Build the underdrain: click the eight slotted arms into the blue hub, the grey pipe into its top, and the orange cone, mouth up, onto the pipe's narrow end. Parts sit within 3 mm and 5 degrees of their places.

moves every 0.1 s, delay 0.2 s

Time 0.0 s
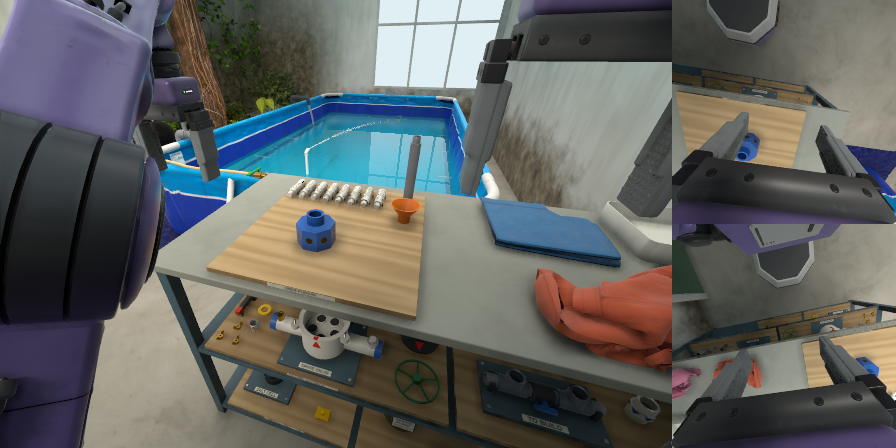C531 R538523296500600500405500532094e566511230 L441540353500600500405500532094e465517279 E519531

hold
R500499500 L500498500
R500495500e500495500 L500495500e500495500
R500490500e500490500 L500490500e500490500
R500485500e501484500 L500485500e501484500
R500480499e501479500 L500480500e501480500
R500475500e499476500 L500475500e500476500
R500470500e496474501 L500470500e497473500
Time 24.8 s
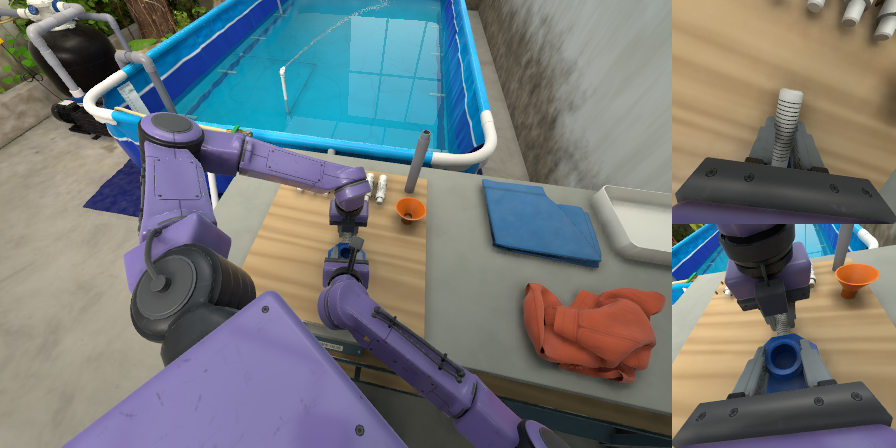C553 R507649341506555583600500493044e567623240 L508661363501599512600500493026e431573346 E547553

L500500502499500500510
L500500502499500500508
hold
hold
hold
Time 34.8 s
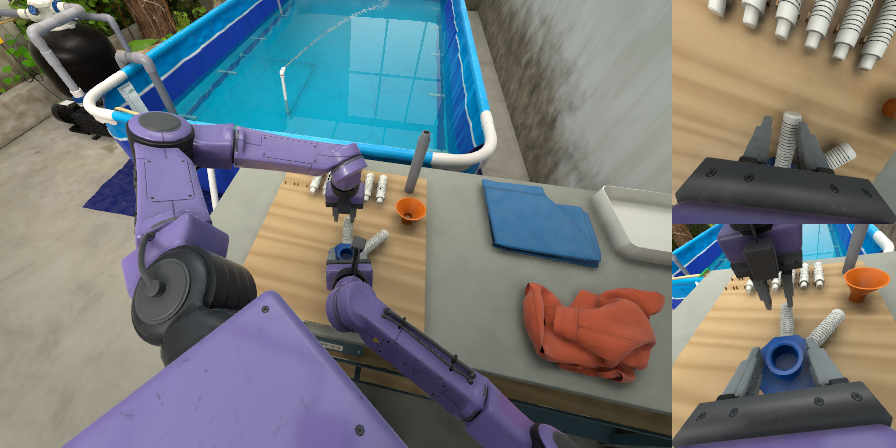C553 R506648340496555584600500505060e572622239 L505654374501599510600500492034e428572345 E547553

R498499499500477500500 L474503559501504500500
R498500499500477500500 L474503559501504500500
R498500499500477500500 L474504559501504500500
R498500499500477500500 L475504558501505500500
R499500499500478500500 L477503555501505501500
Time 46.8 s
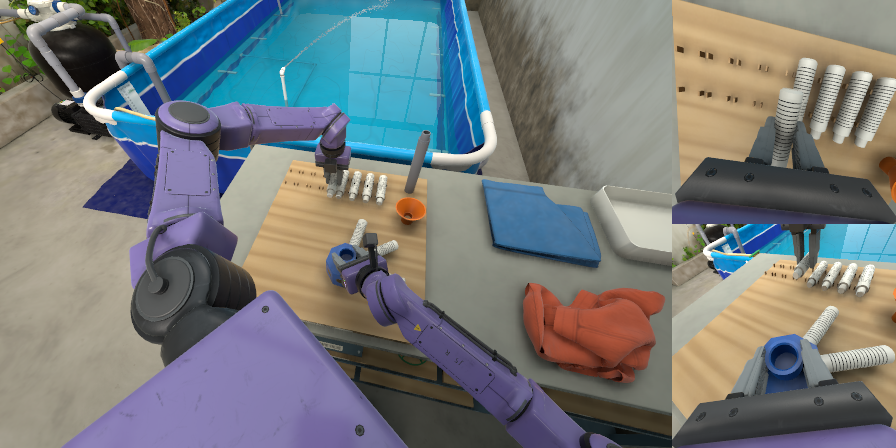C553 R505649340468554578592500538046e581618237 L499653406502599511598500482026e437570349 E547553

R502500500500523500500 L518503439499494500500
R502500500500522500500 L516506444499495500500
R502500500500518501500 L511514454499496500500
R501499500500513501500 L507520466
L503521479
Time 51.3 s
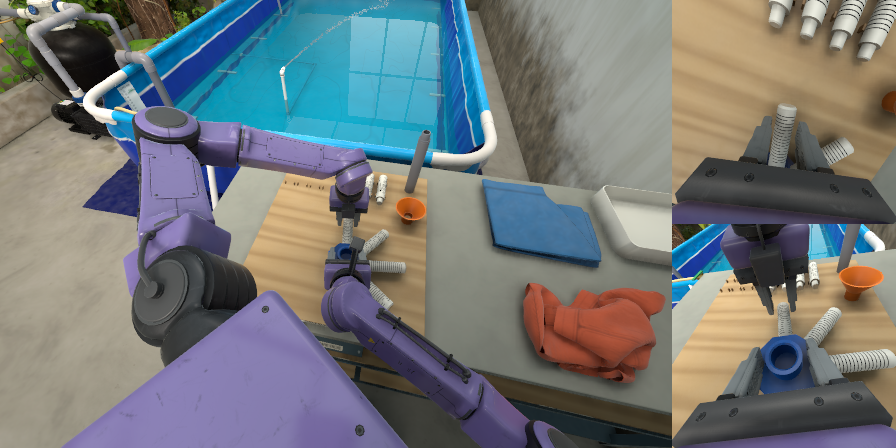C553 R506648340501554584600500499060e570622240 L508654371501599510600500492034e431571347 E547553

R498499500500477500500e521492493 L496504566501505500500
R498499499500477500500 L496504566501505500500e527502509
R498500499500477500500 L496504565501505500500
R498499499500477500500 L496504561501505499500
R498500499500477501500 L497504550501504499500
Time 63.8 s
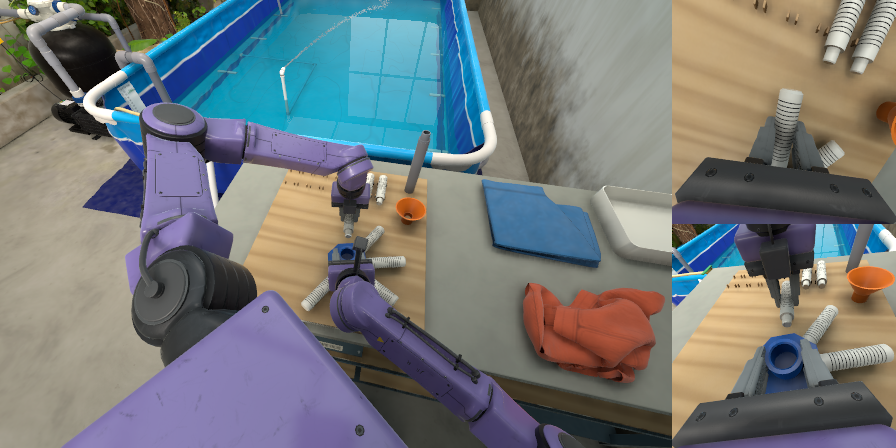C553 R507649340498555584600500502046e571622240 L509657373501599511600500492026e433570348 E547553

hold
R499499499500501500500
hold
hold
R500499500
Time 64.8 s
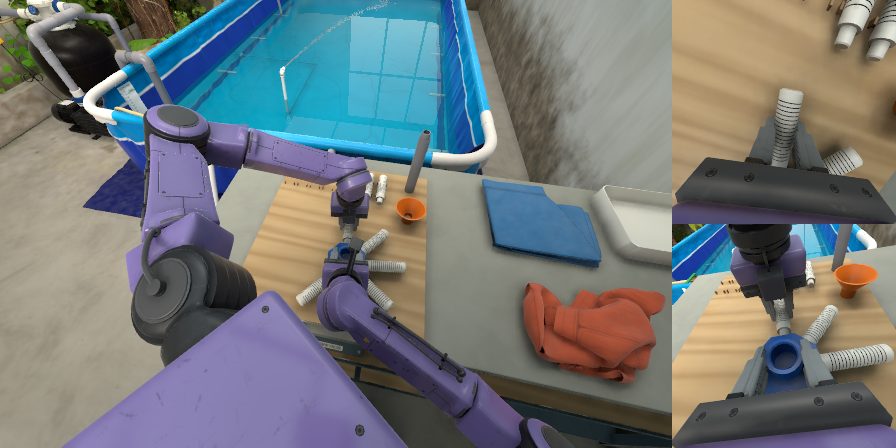C553 R507648340506555583600500493046e568622241 L509661369501599510600500493026e433571348 E547553

L499500487
R500500500 L499500485
R500501502 L499500482
R500502504 L499499482
R501502505 L499500484
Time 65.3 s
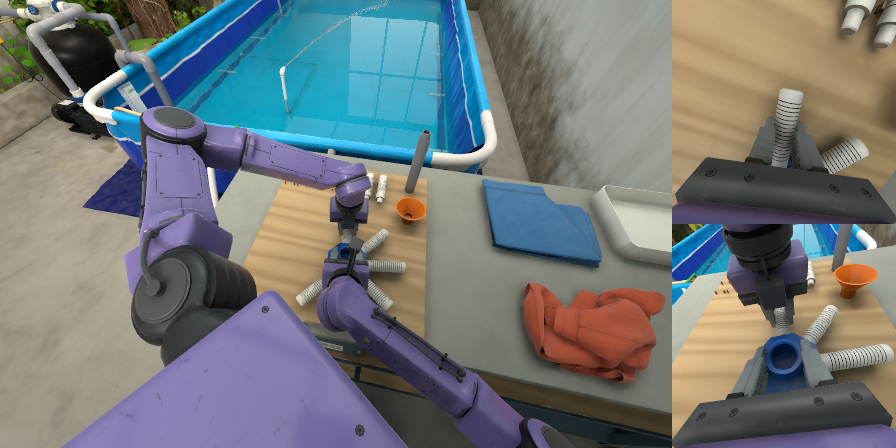C553 R507648340506555583600500492046e568622241 L508661365501599510600500494026e432571347 E547553

R501503507 L499500484
hold
R502503508 L500500491
R502501506 L501500497
R502501505 L501500502
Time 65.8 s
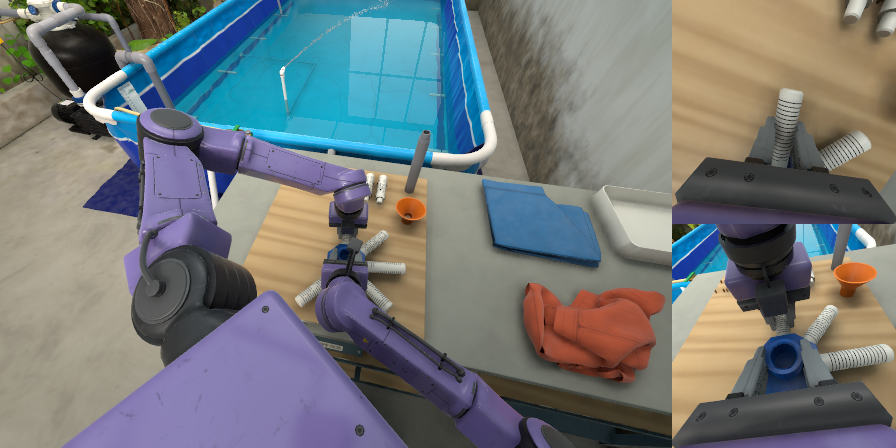C553 R506648340507556583600500492046e568622241 L508661362501599513600500493026e431572347 E547553

R502500503 L501499506
L501499506
hold
R500500498
hold
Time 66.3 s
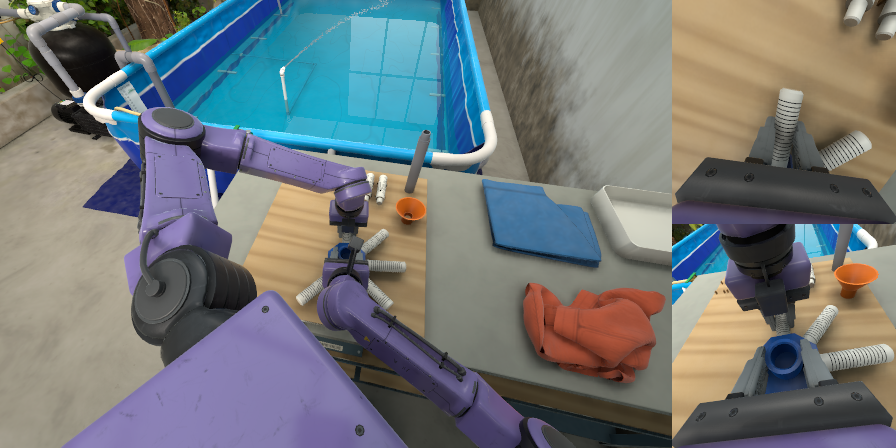C553 R507648341506555583600500493046e568622241 L508661363501599511600500494026e432571347 E547553

hold
L500500502499500500510
L500500502499500500508
L500500501
hold
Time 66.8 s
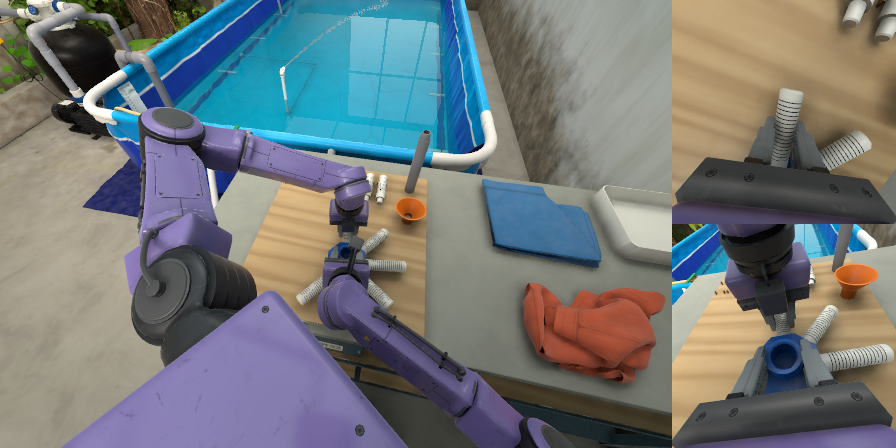C553 R507648341506555583600500493046e568622241 L508661364501599511600500494037e432571347 E547553

R500499499500500500514 L500497501
L500492502
R500499500501498500500 L502485507
R500499500501495500500 L504479514500501500500
R500499501500490500500 L508481526500502500500
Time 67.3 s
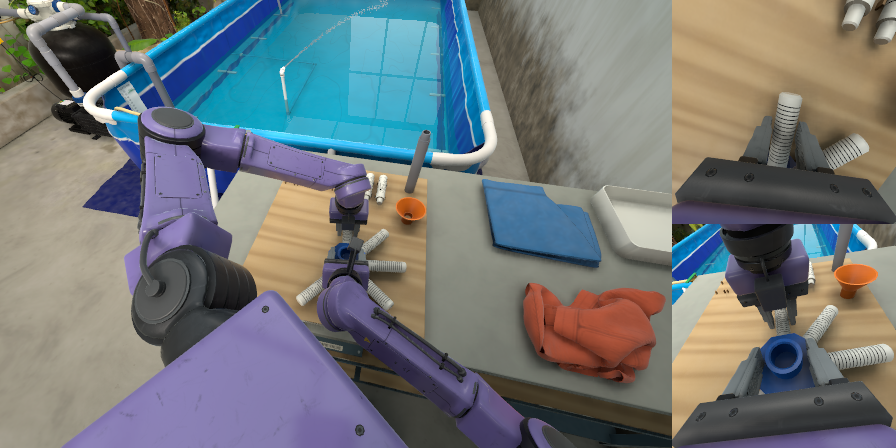C553 R507648340506555583600500493060e568622241 L508660364501599510600500494034e432571347 E547553

R499498501500485500500 L514488539500504500500
R499498501500481500500 L519495550500505500500
R498498500500478501500 L523501557500505500500
R499499500500477501500 L524503559500505500500
R498499499500477501500e520491494 L524504560501505500500
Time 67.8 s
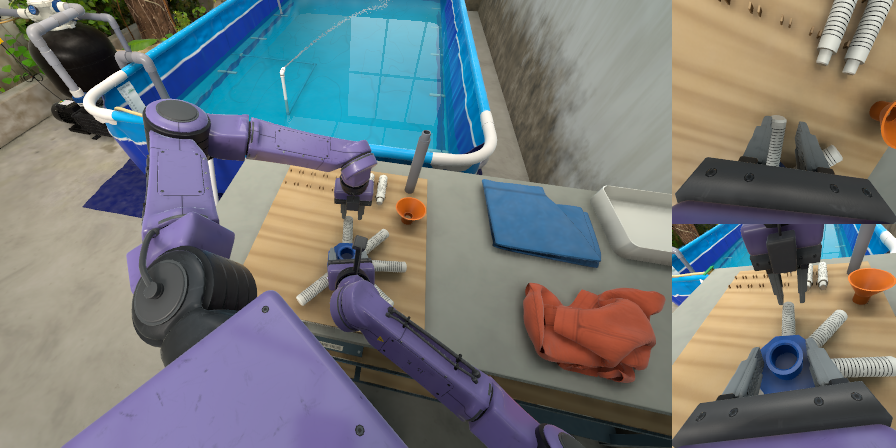C553 R506648341493554584600499509060e573621239 L512654377501599510599500490034e437568349 E547553

R498499499500477500500 L524504559501506500500e547508508
R498499499500477500500 L523504558501506500500
R498500499500477500500 L520504551501505499500
R498500499500477501500 L516503540501503499500
R499500499500480501500 L510503526501502499500
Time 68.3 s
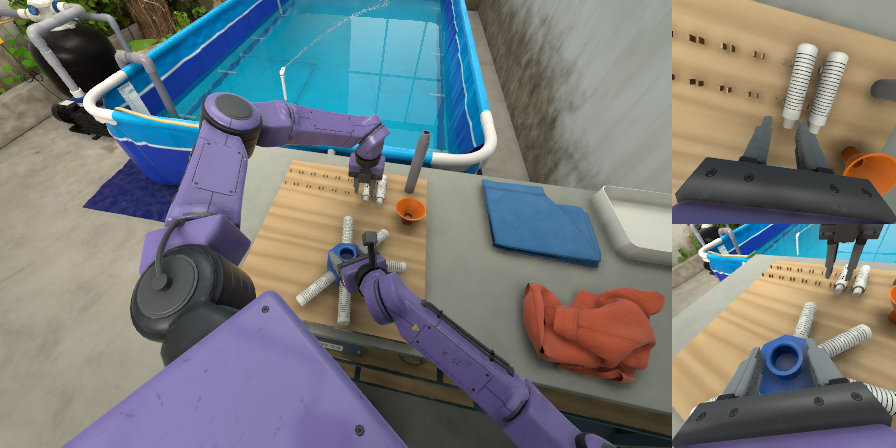C553 R505648340465555576591500542060e582617237 L522655403501600510598500482034e457570353 E547553

R500499499500485500500 L505501513
R500498499500490500500
hold
hold
hold
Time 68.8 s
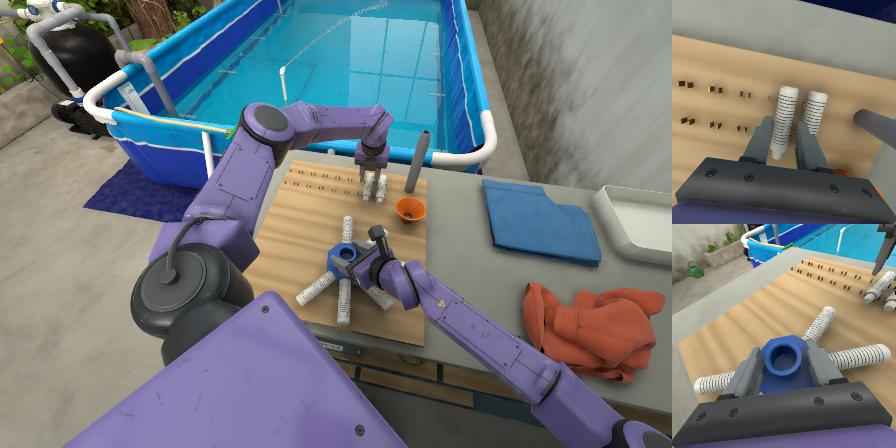C553 R505647340446554564576500565060e587606240 L527656414503599510598499479034e468574353 E547553

hold
R500501499 L500508500
R500502499 L500516500
R500503499 L500521500
R500503500 L500521500
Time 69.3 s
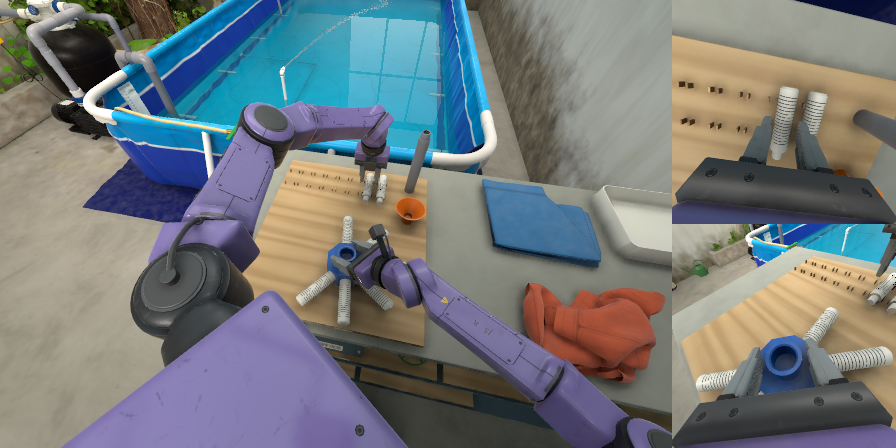C553 R505647340445554563575500566060e588605241 L527657414503599510598499479034e468574353 E547553

L500516500
L500511500
hold
L500502499
hold
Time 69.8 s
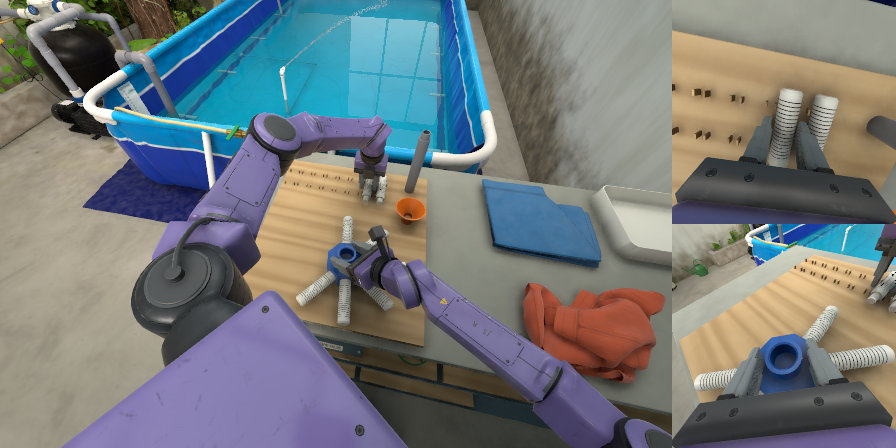C553 R505648340445554563575500566060e588606241 L527665414503599510598500479034e471578353 E547553

R500500500500500500460 L500500500500500500466
R500500500500500500460
R500500500500500500460
R500500499500500500490
R500500499500501500490 L500499500
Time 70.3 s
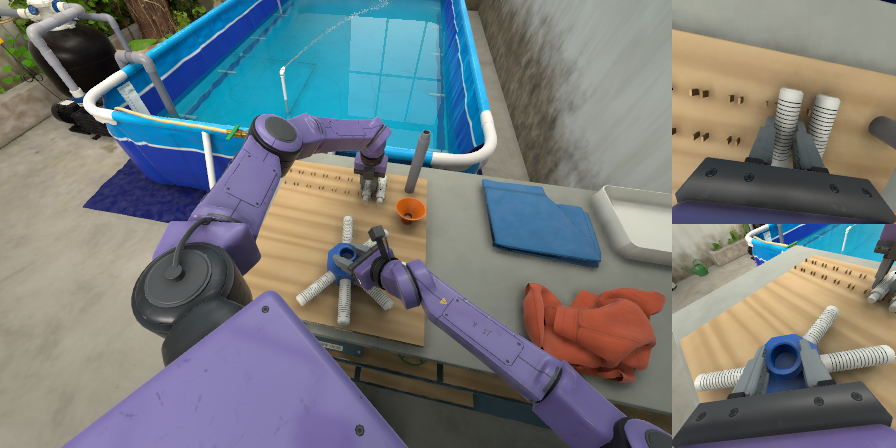C553 R505648340445554563575500566044e588606241 L527665414503599510598500479026e471578353 E547553

R500500499500503500490 L500492499
R500500500500506500500 L499483497
R500501500500512500500 L495472489
R500500500500518500500 L490466477500499501500
R501500501500521500500 L483471462500497501500
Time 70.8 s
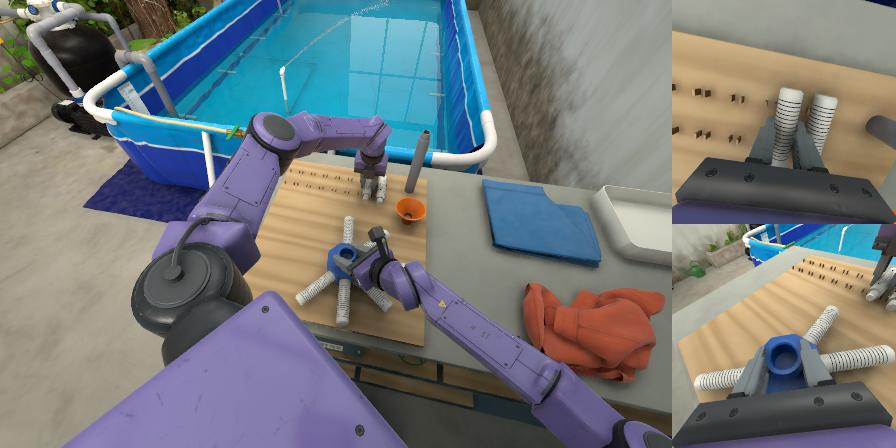C553 R505648340447554565577500564044e587607240 L527663414503599510598499479026e470577353 E547553

R501500501500523500500 L477480448499495500500
R502500502499523500500 L473491440499494500500
R502500501500524500500 L472497436499493500500
R502500501500524500500 L473501436499493501500
R503500500500524500500 L475504439499493501500
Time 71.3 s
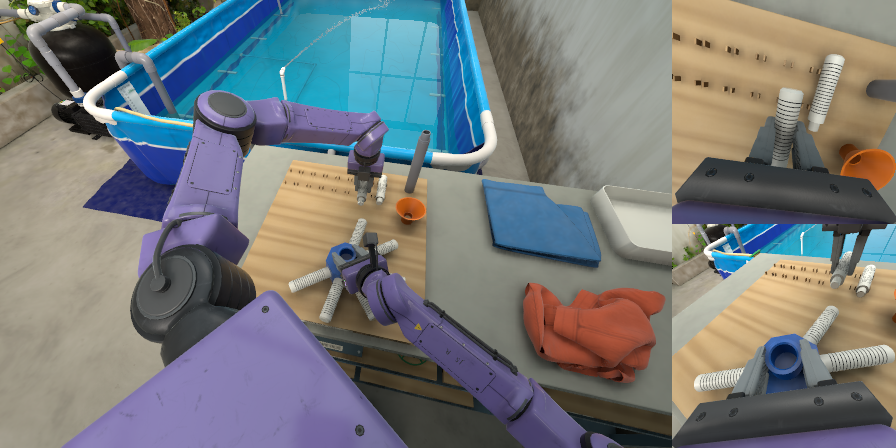C553 R505648340468554578592500538044e581617237 L519652398502599511599500483026e450568352 E547553

R502500500500523500500 L480512449499495501500
R502500500499522500500 L486520461499497500500
R501500500500518500500 L492523475
R501499500500513501500 L496520485
R501499500500507501500 L499512492
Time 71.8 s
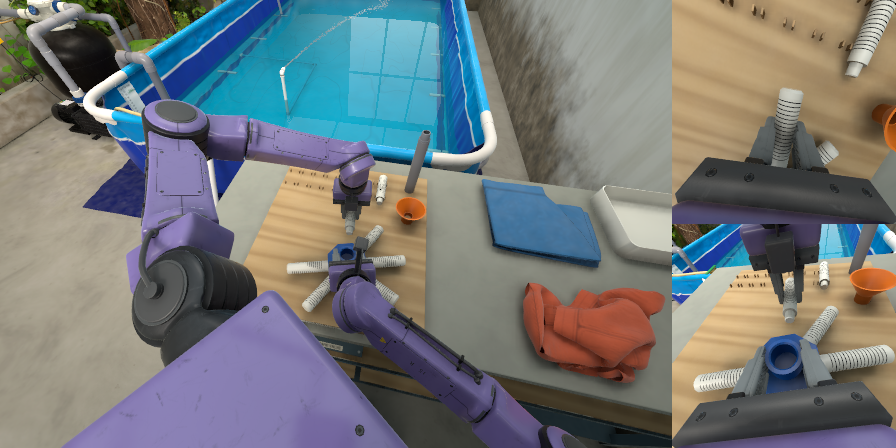C553 R507648340497554584600500504044e572622239 L510655374501599511600500492026e434569348 E547553

hold
hold
hold
L500500500
hold
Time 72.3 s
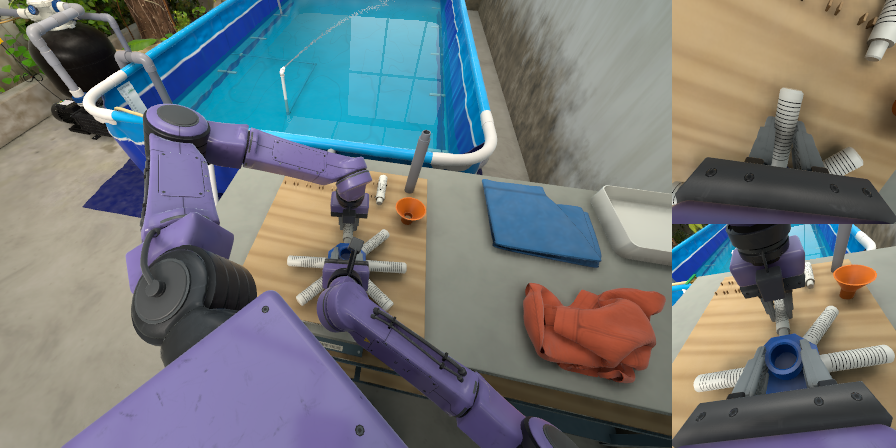C553 R507648340507554584600500492044e568621241 L509661370501599510600500492026e434571348 E547553

L500500498500499500500
L499500495
L499500491
L499499489
L499499487
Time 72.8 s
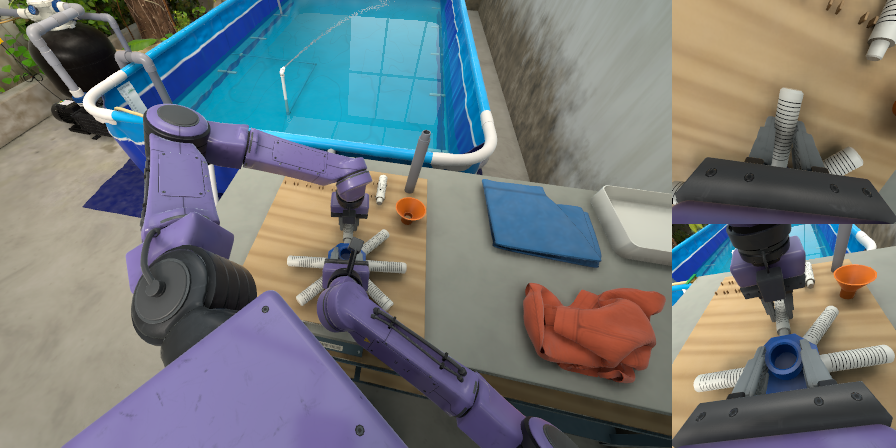C553 R507648340506554584600500492044e568621241 L509661369501599510600500493026e434571348 E547553

L499499486
R500501501 L499500484
R500502503500500500500e496503499 L499500483
R500502504 L499500484
R500503506 L499500484
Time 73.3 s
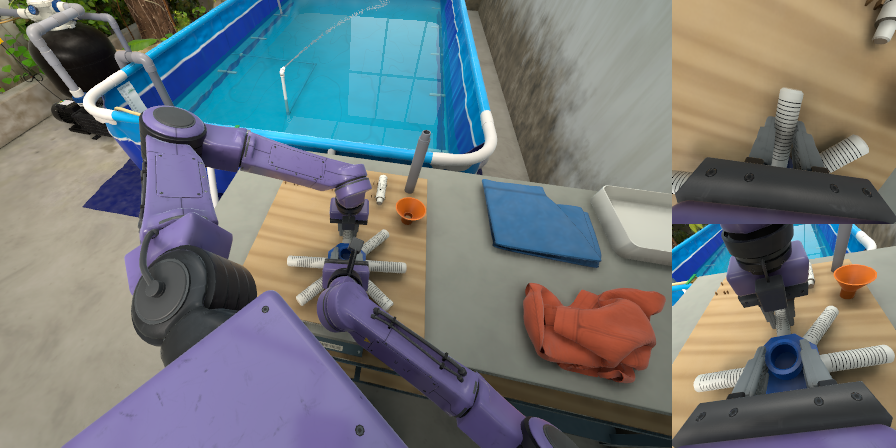C553 R507648340506554584600500492044e568621241 L508661364501599510600500493026e432571347 E547553

L499501485
L500501488
R502502507 L500500494
R502501505 L501500500
R501501503 L501500504
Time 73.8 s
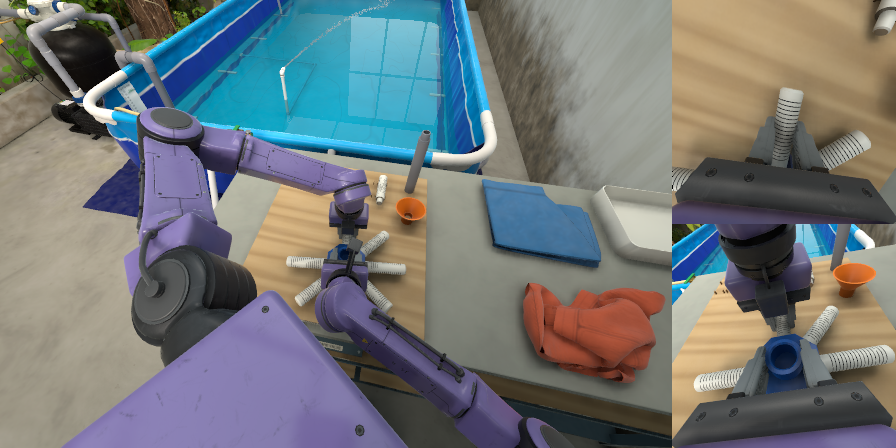C553 R506648340507555583600500491044e567622241 L508661362501599513600500492026e431571347 E547553

R501500502 L501500507
L501500506
hold
hold
L500500503
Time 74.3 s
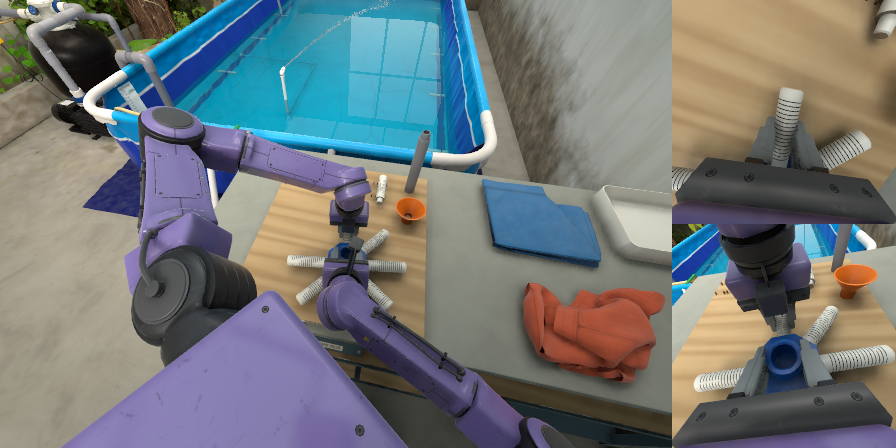C553 R507648341506554584600500492044e568622241 L508661363501599511600499493026e432571347 E547553

hold
L500500503499500501510
L500500503499500501508
hold
hold
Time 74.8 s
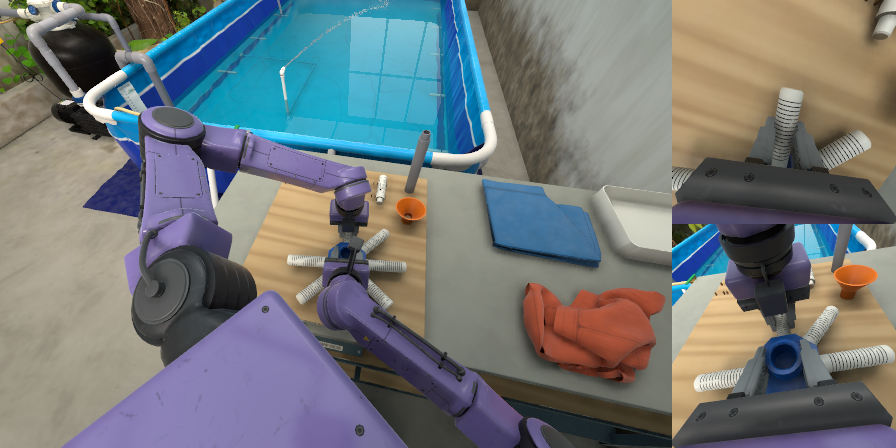C553 R507648341507554584600500492044e567622241 L508661363501599511600499493028e432571347 E547553

R500500499500500500516 L500499500
L500494501
L501488504
R500499500500497500500 L504482511
R500498500500493500500 L509479520500501500500
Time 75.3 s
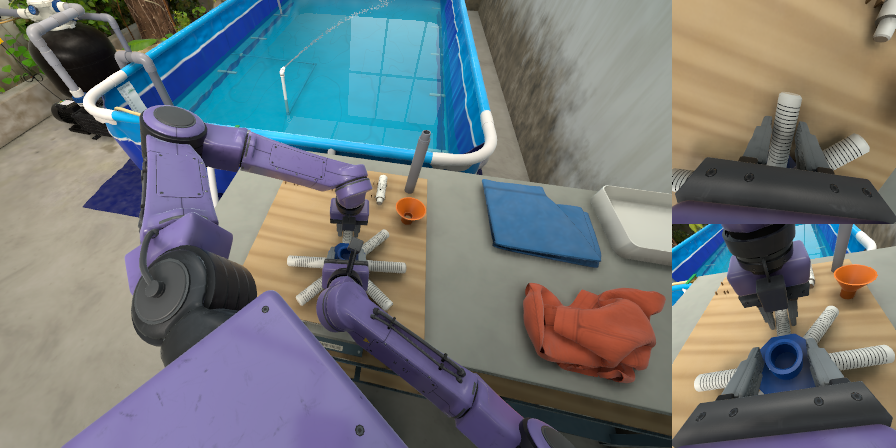C553 R507648340506554584600500492060e568622241 L508660364501599510600500493034e432571347 E547553

R500498500500487500500 L518484532500502500500
R500498501500483500500 L527492543500504500500
R499498501500479500500 L533500551500505500500
R499498500500478500500 L536502555500505500500
R498499499500477501500 L536504556501505500500
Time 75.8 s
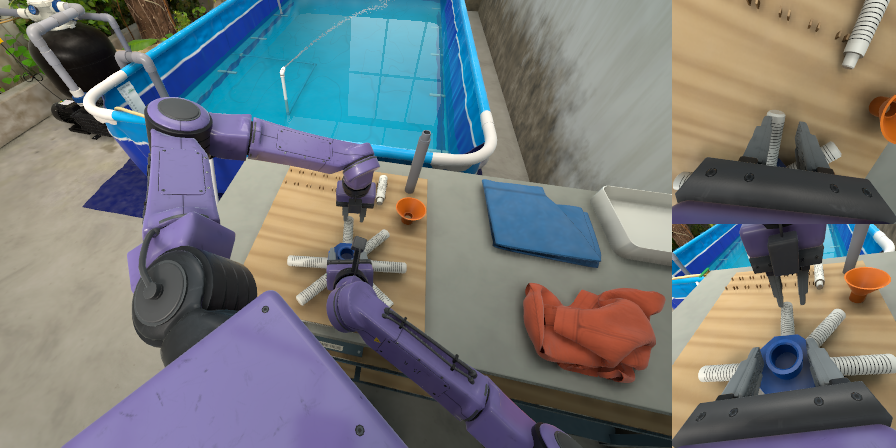C553 R507648340496554584600500505060e572622239 L514654374501599510600500491034e438568349 E547553

R498499499500477501500 L537504556501505499500
R498500499500477501500 L536504556501506499500
R498500499500477500500e519480502 L535504554501505499500
R498500499500477500500 L528504544501504499500
R499499499500478500500 L521503531501503500500
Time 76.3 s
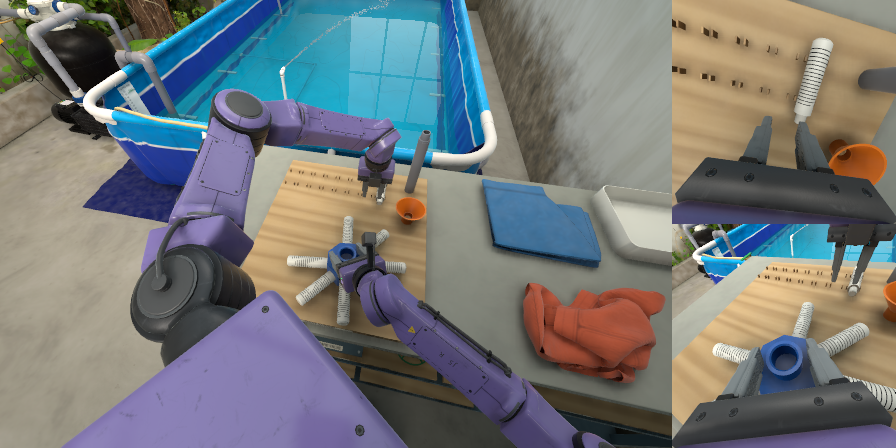C553 R505648340468555577592500538060e581617237 L529655399501600510599500483034e462568353 E547553

R499499499500482500500 L511501517
R500499499500487501500
L501500503
hold
hold
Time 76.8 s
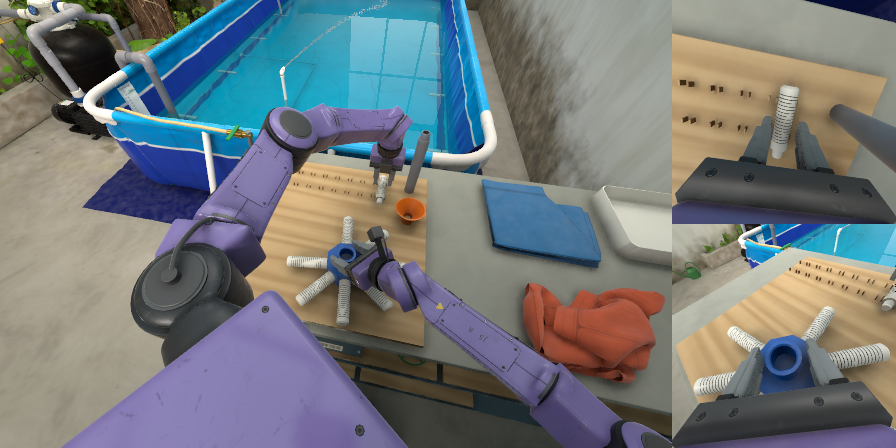C553 R505648340447554565577500564060e587607240 L537656411502600510598500479034e478575351 E547553

hold
R500501499 L500508500
R499502499 L500515500
L500521500
R499502500 L500521499
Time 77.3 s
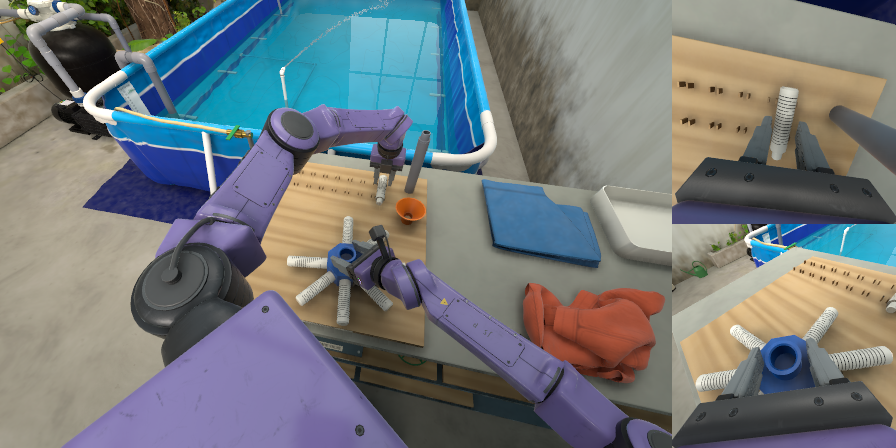C553 R505648340445554564576500565060e588606241 L537657412502599510598500479034e479575351 E547553

L500517500
R500501500 L500511500
L500505500
hold
hold
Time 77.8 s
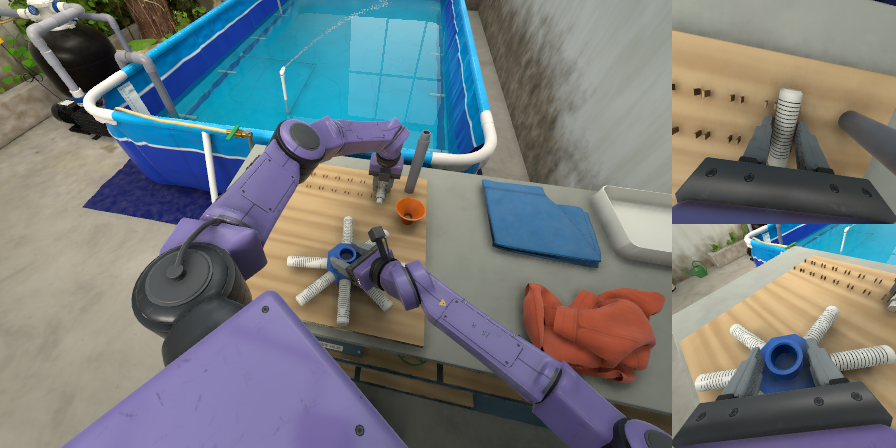C553 R505648340445554564576500565060e587606241 L537665412502599510598500479034e481580351 E547553

hold
R500500500500499500460 L500500500500500499466
R500500500500499500460
R500500500500500499460
R500500500500500499490
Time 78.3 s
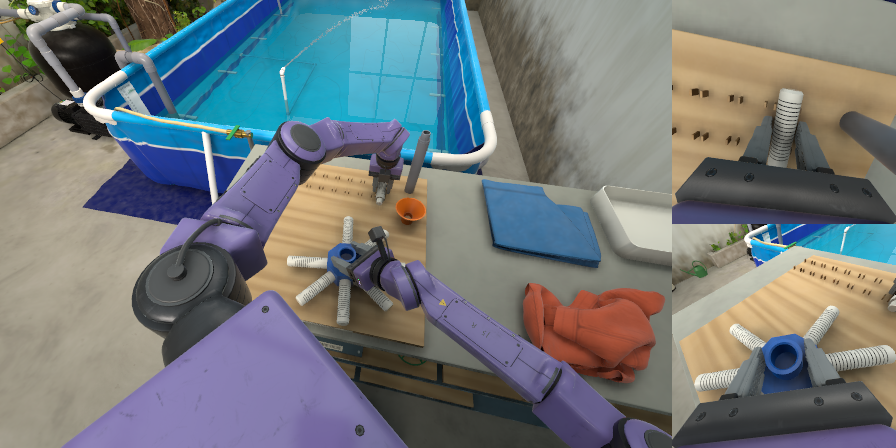C553 R505649340445554563576500566046e587606241 L537665412502599510598500479034e481580351 E547553

R500500500500500500490
R500500500500500500490
R500500500500502499500 L500496500
R500500500500505499500 L500490500
R500500500500509499500 L497480496
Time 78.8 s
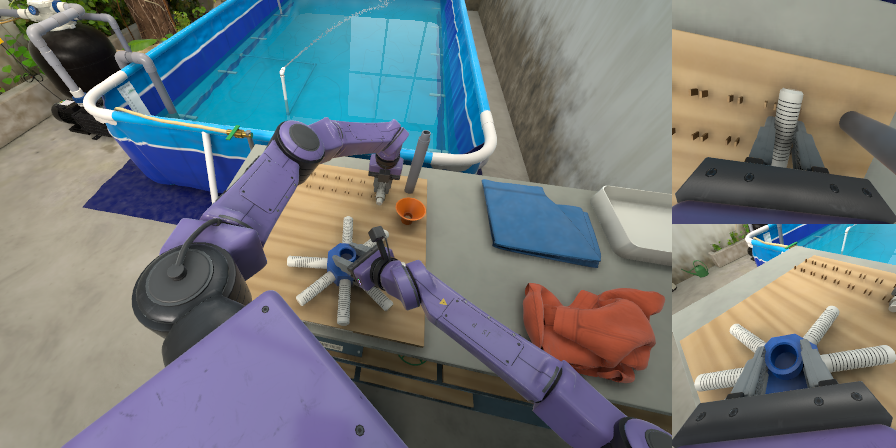C553 R505649340444554563575500566046e588606241 L537666412503599510598499479026e481580351 E547553

R501501500500514500500 L492471489
R501501501500519500500 L484468479500499501500
R501500501500522500500 L475473467500498501500e448473505
R501500501500523500500 L468482458499497500500
R502500502500523500500 L464492452499495500500
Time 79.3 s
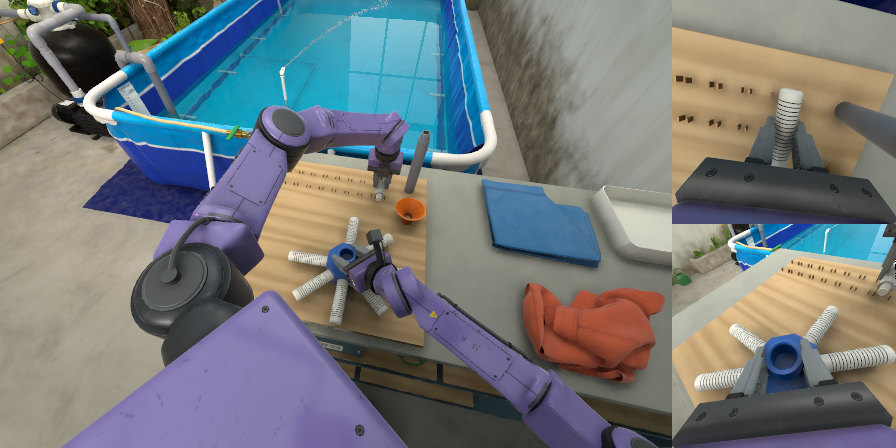C553 R505649340455554571584500554046e585612238 L535657409503599511598500479026e473573353 E547553

R502500501499523500500 L462497449499494500500
R502500501499523500500 L461500447499494501500
R502500500500523500500 L463502448499494501500
R502500500500523500500 L465504451499494501500
R501500499500520500500 L472510457499495500500
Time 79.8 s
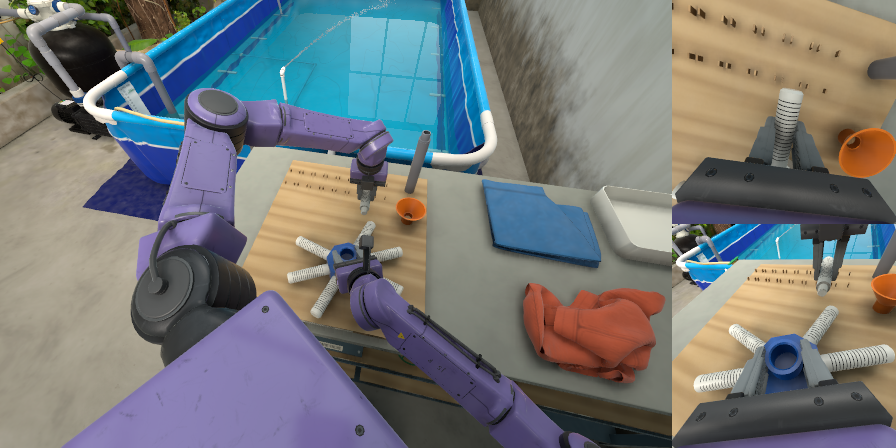C553 R506649340482554582598500522046e577621237 L520652389502599511599500486026e448567352 E547553

R500499499500515500500 L481518466499497500500
R500499500500510500500e488502504 L489522477
L495520486
L499514492
L500507496
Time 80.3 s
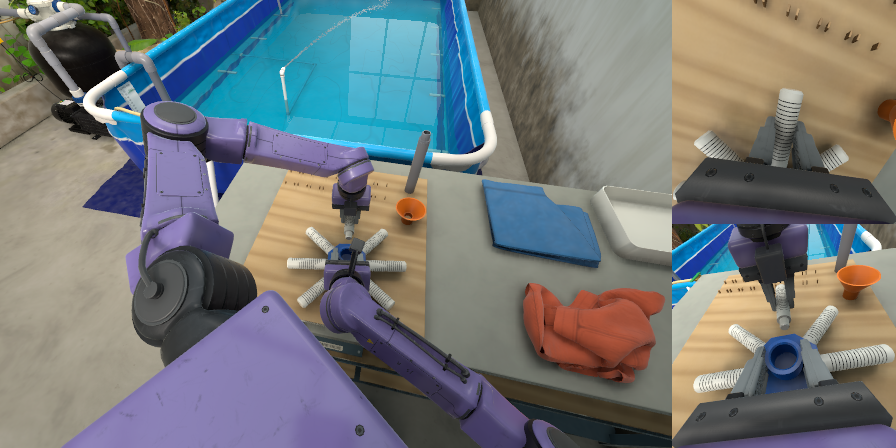C553 R507649340505554584600500494046e569622241 L509657372501599511600500492026e434570348 E547553

R500499499 L500502498
hold
hold
hold
L499499497500499500500
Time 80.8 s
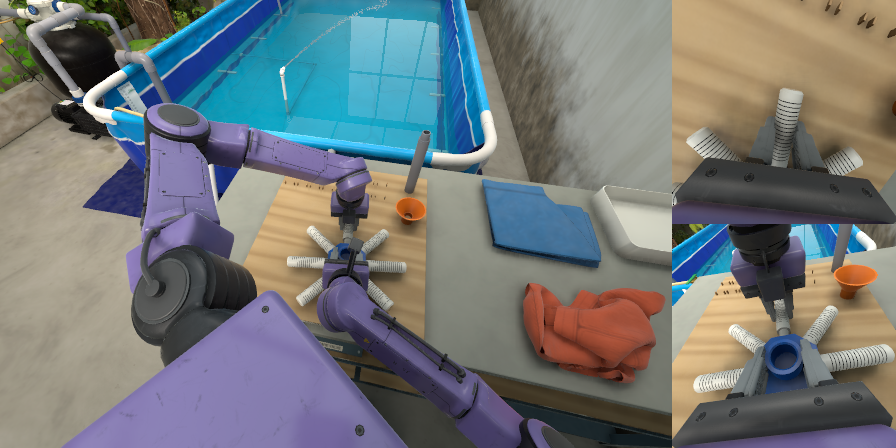C553 R507649340506554584600500492046e568622241 L509661370501599510600500492026e434571348 E547553

L498499495500498500500
L498500492
L499500490
L499500487
L499499486
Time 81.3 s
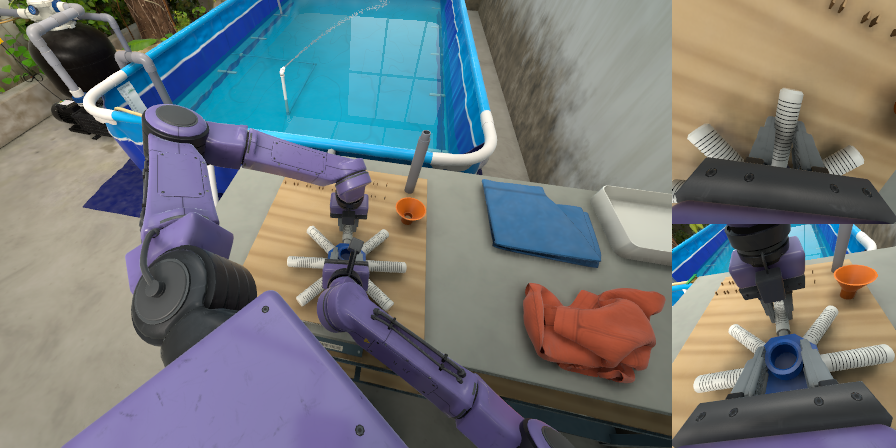C553 R507649340506554584600500493046e568622240 L508661368501599510600500494026e433571347 E547553

R500500501 L499499483
R500501503 L499500482
R500502504 L499500483
R500503506 L499501483
L499501485
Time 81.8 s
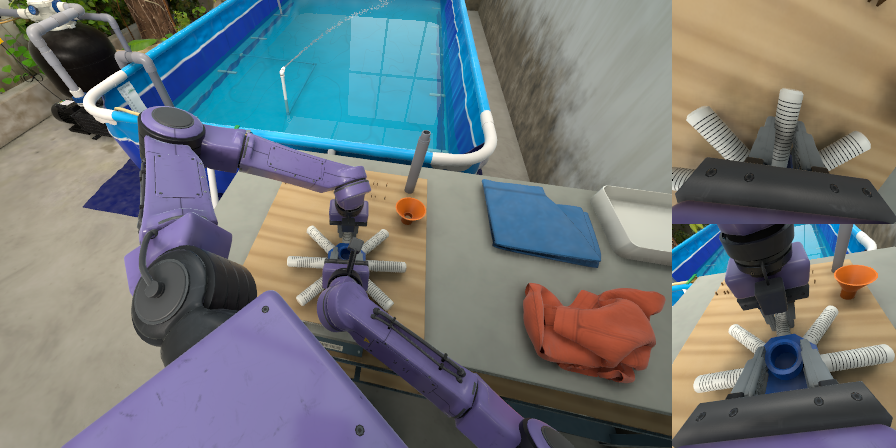C553 R507649340507554584600500492046e568622241 L508661363501599512600500494026e432571347 E547553

R502503509501499500500 L499501488
R502502508 L500501494
R502501506 L500501500
R501501504 L501501504
R501500503 L501500507
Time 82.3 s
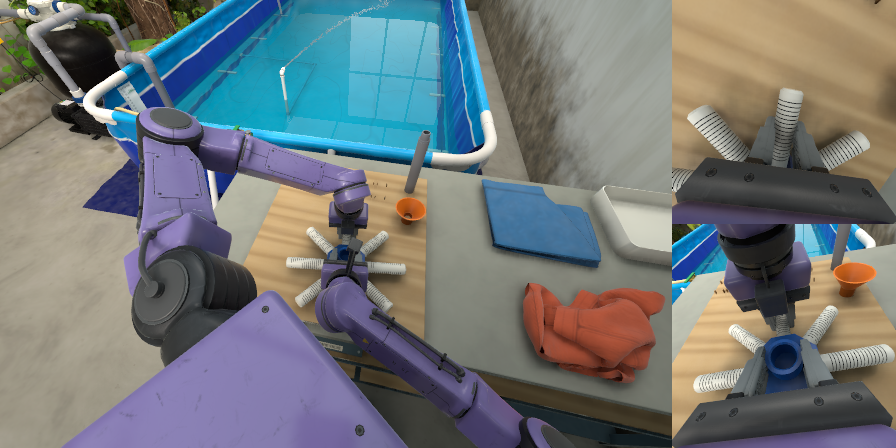C553 R506648340507556583600500492046e568622241 L508661362501599513600500494026e431571347 E547553

R501500501
hold
L500499501
hold
hold
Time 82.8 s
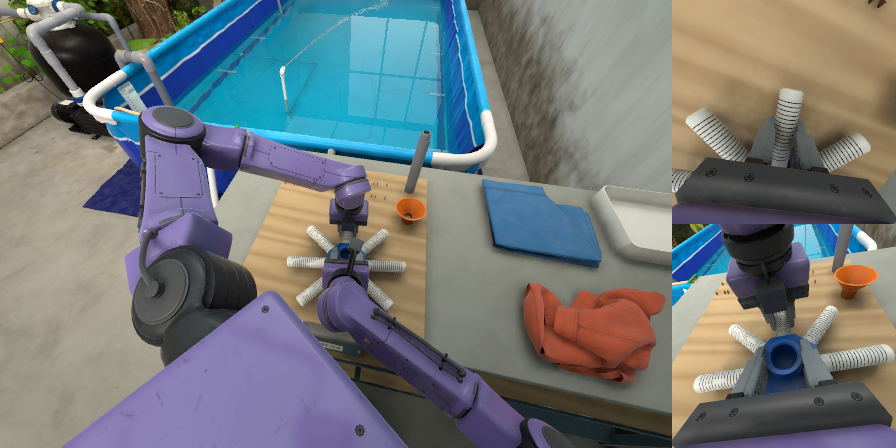C553 R507648340506554584600500493046e568622240 L508661364501599510600500494026e432571347 E547553

L500499503
L501499505
L501499510
L502500513
L501500513
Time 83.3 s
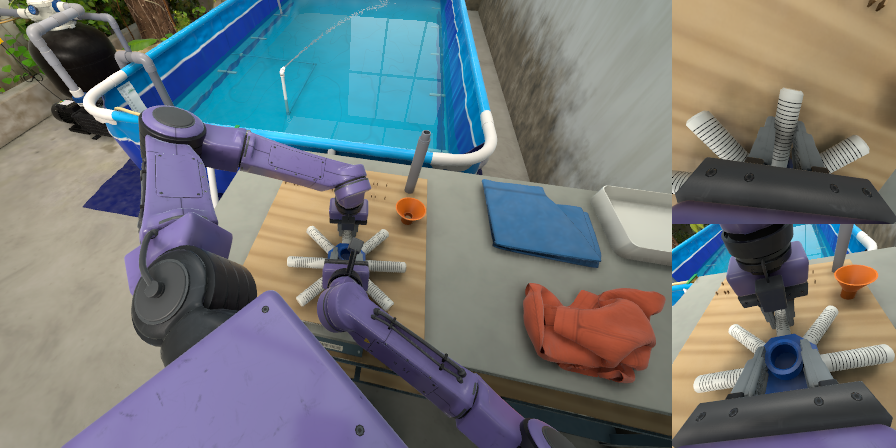C553 R507649340506554584600500493046e568622241 L508661365501599511600500494026e432571347 E547553

L501500510
L500499506
hold
hold
hold
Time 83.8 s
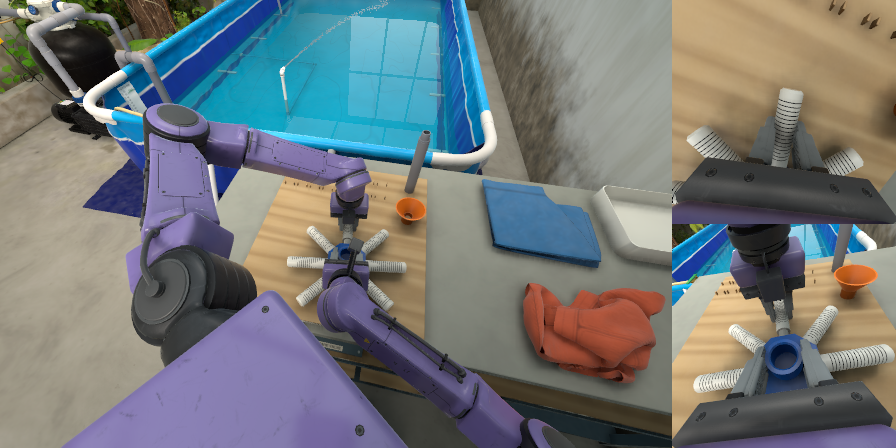C553 R507649340506554584600500493046e568622241 L508661370501599510600500494026e434570348 E547553

L500500497
L500500494
L499500491
L499500489
L499500488
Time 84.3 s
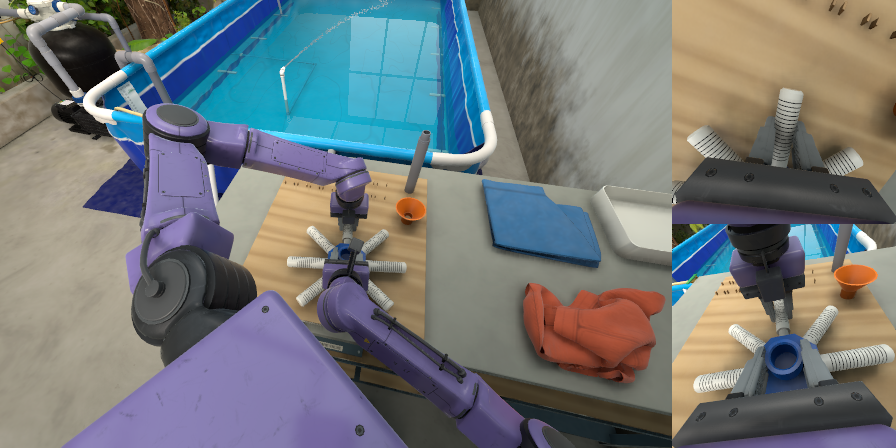C553 R507649340506554584600500493046e568622241 L508661369501599510600500494026e434570348 E547553

R500500500 L499500486
R500501502 L499500484
R500502505 L499500482
R501504507 L499500482
R501505509 L499500481
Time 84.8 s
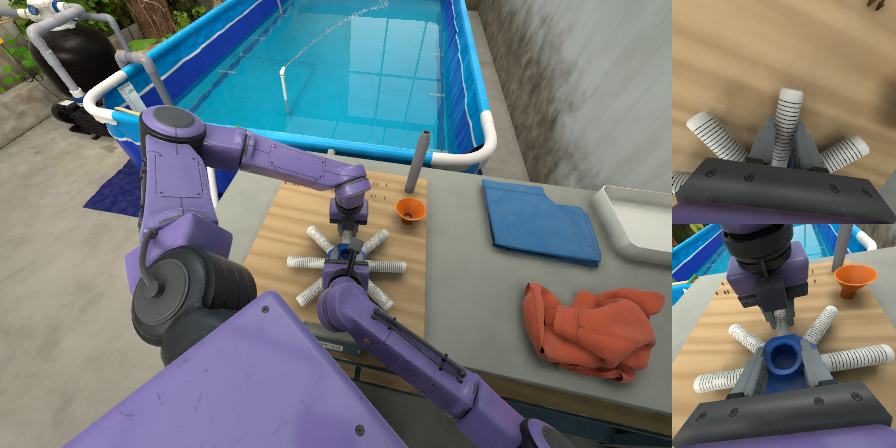C553 R507649340506554584600500493046e568622241 L508661364501599510600500494026e432571347 E547553

L499501481
R502505512
hold
hold
hold
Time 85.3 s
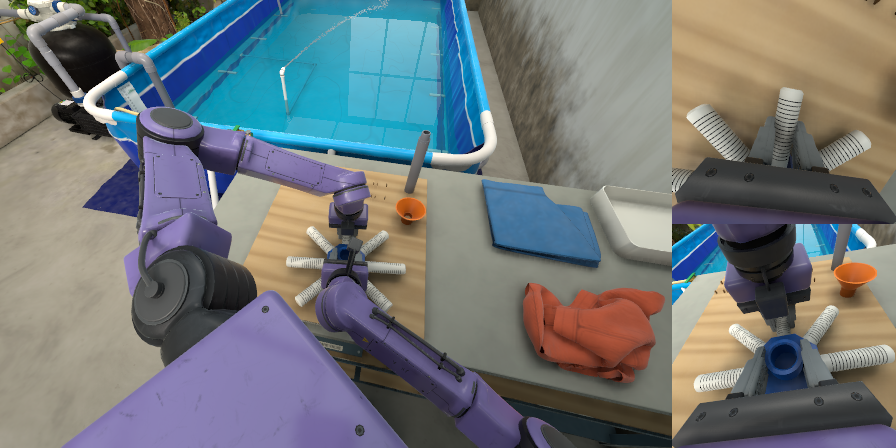C553 R506649340507555583600500492046e568622241 L508661362501599514600500493026e431571347 E547553

R502504509 L500500492
R502502505 L500500499
R502501503 L501500504
R502500501 L501499507
hold
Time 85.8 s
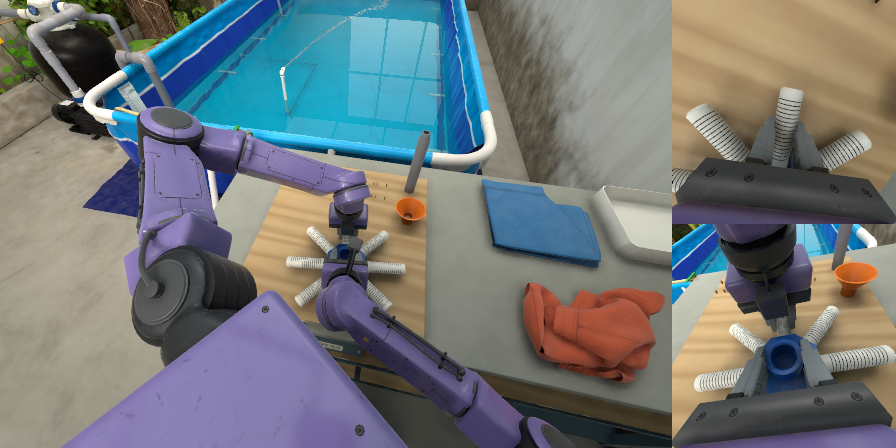C553 R506648340506556583600500492046e568622241 L508661362501599513600500493026e431571347 E547553

hold
L500500503
hold
hold
L500500503499500501510
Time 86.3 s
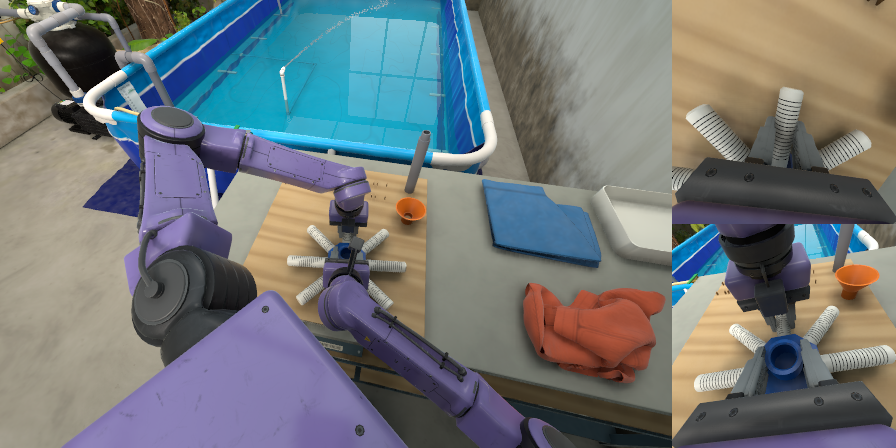C553 R507649341506554584600500493046e568622241 L508661363501599511600499494026e432571347 E547553

L500500503499500501508
hold
hold
L500497500
L500491501
